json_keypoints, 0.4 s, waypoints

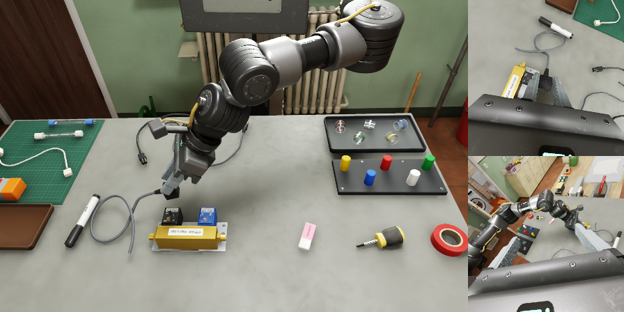R 397 -95 472, 57 63 -52, 67 -73 -15, 110. L 641 -68 115, 18 -58 -79, -96 -29 0, 27. Camera 1050 184 629, -68 -18 -71, -19 98 -7
{"right": {"points": [328.1, -170.6, 535.0, 353.4, -47.4, 481.9, 440.2, -142.3, 462.5]}, "left": {"points": [619.8, 1.7, 210.5, 618.9, -74.6, 115.0, 663.6, -61.0, 115.2]}}

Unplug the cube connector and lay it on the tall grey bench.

{"right": {"points": [328.7, -171.0, 534.9, 354.1, -47.9, 481.7, 440.8, -142.8, 462.3]}, "left": {"points": [567.2, -7.8, 169.2, 593.2, -76.5, 73.8, 610.9, -66.7, 73.7]}}
